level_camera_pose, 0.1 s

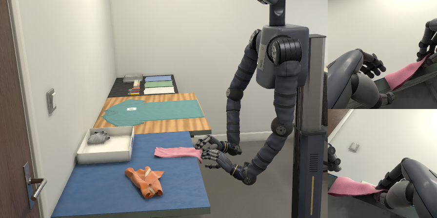R 143 745 1932, -86 26 -43, -29 -96 0, 0, tips 15 36 125, 19 50 125, 5 51 127, -12 47 122, -28 49 109. L 165 766 1822, -88 22 42, 24 97 1, 46, tips 15 -17 124, 21 -77 125, 4 -77 125, -12 -78 121, -28 -80 109. Base. Camera 748, -1 26 97, 100 6 0
R536686733414526457471404500000t500500500i500500500m500500500r500500500l500500500 L541691705412522542524597501046t500500500i500500500m500500500r500500500l500500500 B500500500

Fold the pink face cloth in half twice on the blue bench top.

Rt502521492i501489496m500492496 L539692707412522542524597501046
